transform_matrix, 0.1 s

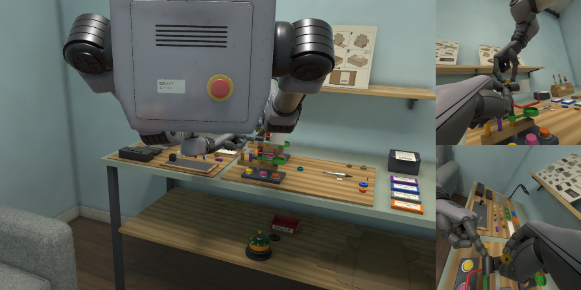R 700 -182 989, -1 -1 -100, 79 61 -1, 18, tips 15 28 125, 22 61 125, 5 61 125, -12 43 56, -28 40 51. L 641 -120 911, 12 -80 -58, -67 37 -64, 0, tips 32 -78 95, 26 -106 124, 5 -40 64, -11 -37 59, -27 -36 54. Base. Camera -754 -83 1377, 95 5 -30, 6 -100 2
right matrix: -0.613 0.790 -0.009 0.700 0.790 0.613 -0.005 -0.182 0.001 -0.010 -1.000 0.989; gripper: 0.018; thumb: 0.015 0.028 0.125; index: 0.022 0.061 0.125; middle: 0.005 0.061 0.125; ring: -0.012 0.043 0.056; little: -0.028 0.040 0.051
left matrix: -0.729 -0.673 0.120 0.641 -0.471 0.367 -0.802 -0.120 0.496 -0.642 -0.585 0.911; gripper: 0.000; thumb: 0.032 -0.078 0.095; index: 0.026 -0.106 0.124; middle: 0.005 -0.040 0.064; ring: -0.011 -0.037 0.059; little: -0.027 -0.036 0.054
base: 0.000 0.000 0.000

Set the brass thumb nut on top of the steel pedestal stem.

right matrix: -0.205 0.979 -0.006 0.701 0.979 0.205 -0.010 -0.181 -0.009 -0.008 -1.000 0.988; gripper: 0.003; thumb: 0.015 0.040 0.122; index: 0.022 0.057 0.124; middle: 0.005 0.053 0.121; little: -0.027 0.040 0.051
left matrix: -0.729 -0.673 0.121 0.641 -0.471 0.366 -0.802 -0.120 0.496 -0.642 -0.585 0.911; index: 0.026 -0.111 0.121; middle: 0.005 -0.040 0.065; ring: -0.011 -0.037 0.058
